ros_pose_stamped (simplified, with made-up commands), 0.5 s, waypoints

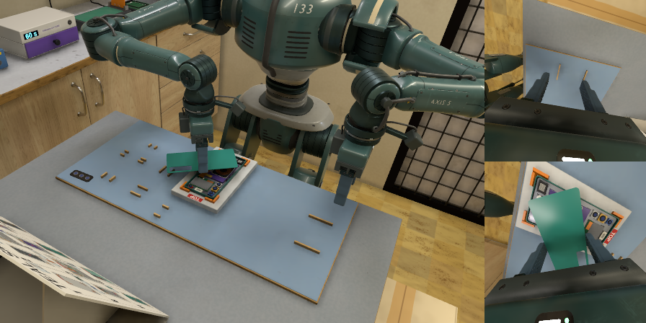R 377 -42 61, 1 6 -100, 80 60 4, 75. L 387 290 131, 0 1 -100, 100 1 0, 60. Base. Camera 996 342 616, -72 -33 -61, -46 88 8
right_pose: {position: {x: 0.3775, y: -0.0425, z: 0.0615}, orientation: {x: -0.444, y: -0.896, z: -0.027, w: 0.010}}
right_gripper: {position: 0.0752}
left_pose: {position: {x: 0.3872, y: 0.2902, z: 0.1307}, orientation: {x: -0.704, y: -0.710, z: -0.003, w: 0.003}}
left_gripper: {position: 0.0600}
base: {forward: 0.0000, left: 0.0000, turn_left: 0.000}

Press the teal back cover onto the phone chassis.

right_pose: {position: {x: 0.3772, y: -0.0058, z: 0.0599}, orientation: {x: -0.057, y: -0.998, z: -0.003, w: -0.002}}
right_gripper: {position: 0.0686}
left_pose: {position: {x: 0.3871, y: 0.2901, z: 0.1308}, orientation: {x: -0.704, y: -0.710, z: -0.003, w: 0.003}}
